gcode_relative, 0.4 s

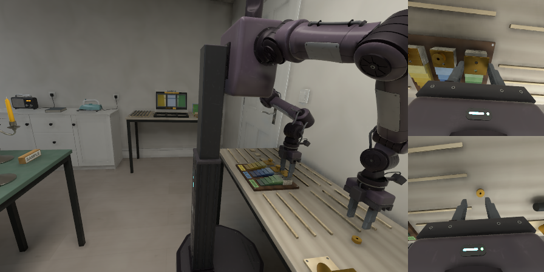R 314 -419 78, 0 0 -100, 0 -100 0, 42. L 277 -78 70, 1 0 -100, 1 -100 0, 55. Base. Camera -266 -824 478, 16 95 -28, 99 -15 4

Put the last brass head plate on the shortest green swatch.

T1 G91 G1 X0.7 Y-12.2 Z-27.2
T2 G91 G1 X0.1 Y-0.4 Z-0.1 A0.0 B0.0 C0.0 S43.9
